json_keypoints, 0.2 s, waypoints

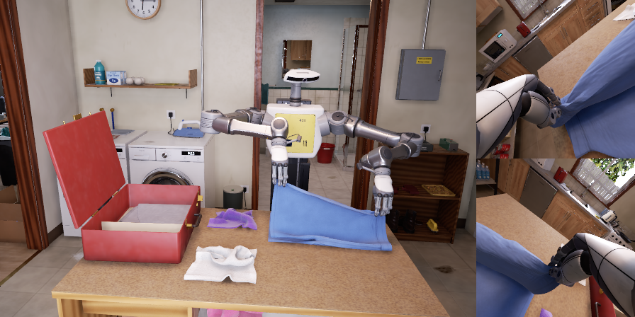R 686 -77 233, 0 0 -100, 100 0 0, 0, tips 19 50 132, 26 62 136, 8 61 135, -12 54 131. L 685 319 123, -1 0 -100, -100 0 1, 0, tips 19 -52 130, 27 -64 136, 6 -61 135, -11 -56 132. Base. Camera 2144 -130 729, -96 -8 -27, -9 100 1
{"right": {"points": [686.2, -76.4, 352.6, 676.0, -76.7, 232.6, 696.0, -76.7, 232.5], "thumb": [18.7, 50.0, 131.8], "index": [26.3, 62.0, 136.1], "middle": [7.6, 61.1, 135.4], "ring": [-11.6, 53.8, 131.5]}, "left": {"points": [686.4, 319.9, 242.6, 675.4, 319.4, 122.7, 695.4, 319.4, 122.5], "thumb": [19.1, -52.1, 130.5], "index": [26.8, -64.3, 135.9], "middle": [6.2, -61.5, 135.3], "ring": [-11.2, -56.0, 131.8]}, "base": [0.0, 0.0, 0.000]}

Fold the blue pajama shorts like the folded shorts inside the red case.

{"right": {"points": [676.0, -77.4, 332.6, 665.7, -77.5, 212.6, 686.4, -77.7, 212.6], "thumb": [22.6, 82.5, 112.2], "index": [20.5, 36.5, 123.8], "middle": [6.1, 47.9, 128.8], "ring": [-11.6, 54.7, 131.5]}, "left": {"points": [675.2, 319.7, 236.4, 671.4, 319.0, 116.1, 691.4, 319.0, 117.1], "thumb": [22.0, -81.2, 112.4], "index": [21.6, -39.2, 124.2], "middle": [5.8, -48.7, 128.8], "ring": [-11.2, -55.9, 131.8]}, "base": [-0.7, 0.0, 0.000]}
